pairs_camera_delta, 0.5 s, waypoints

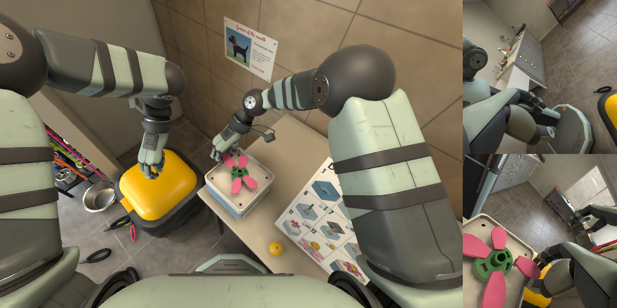R -17 10 629, -1 54 84, -88 40 -26, 24, tips 12 21 104, 20 58 105, 5 56 105, -9 37 47. L -200 32 539, 0 53 85, 27 -81 51, 34, tips 12 -16 105, 20 -63 105, 6 -63 105, -9 -34 55. Base. Head 0 57. Camera 701, 0 -54 -84

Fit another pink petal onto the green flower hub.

R: position x=+6 y=+3 z=+3 rotation rx=+1.6 ry=-3.0 rz=-0.9 grip=-15 thumb thumb_x=+1 thumb_y=+11 thumb_z=-3 index index_x=-1 index_y=-8 index_z=-2 middle middle_x=+0 middle_y=-4 middle_z=-1 ring ring_x=+0 ring_y=+0 ring_z=+0 | L: position x=+0 y=+0 z=+0 rotation rx=+0.0 ry=-0.1 rz=+0.1 thumb thumb_x=+0 thumb_y=+0 thumb_z=+0 index index_x=+0 index_y=+0 index_z=+0 middle middle_x=+0 middle_y=+1 middle_z=+0 ring ring_x=+0 ring_y=+0 ring_z=+0 | base forward=+0 left=+0 turn_left=+0.0 | head pan=-0.1 tilt=+0.0
